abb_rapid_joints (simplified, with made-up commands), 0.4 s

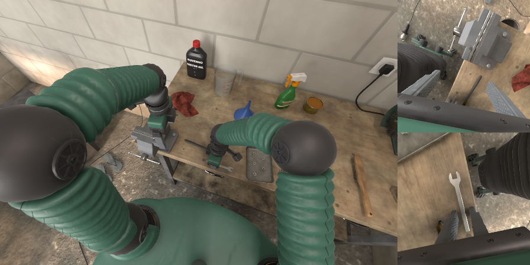R joints -23 43 16 107 -20 32 -37, 403 53 362, 0 0 -100, -100 2 0, 26. L joints 10 3 0 123 0 55 -89, 380 251 560, 0 0 -100, 98 17 0, 102. Torso joints 715. Base. Head 19 59. Camera 96 24 1136, 48 17 -86, 33 -94 0
T_ROB_R: MoveAbsJ [-23.2,43.1,15.9,107.3,-20.4,32.2,-36.5], v10, fine, tool0;
T_ROB_R: g_MoveTo 26.4;
T_ROB_L: MoveAbsJ [9.6,2.7,0.3,122.7,-0.1,54.6,-89.3], v10, fine, tool0;
T_ROB_L: g_MoveTo 102.0;
Set_torso [714.5];
Set_base [0.0,0.0,0.0];
Set_head [19.4,59.1];

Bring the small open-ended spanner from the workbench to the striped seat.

T_ROB_R: MoveAbsJ [-23.3,43.2,15.9,107.2,-20.4,32.2,-36.5], v10, fine, tool0;
T_ROB_R: g_MoveTo 0.2;
T_ROB_L: MoveAbsJ [9.6,2.8,0.3,122.6,-0.1,54.7,-89.3], v10, fine, tool0;
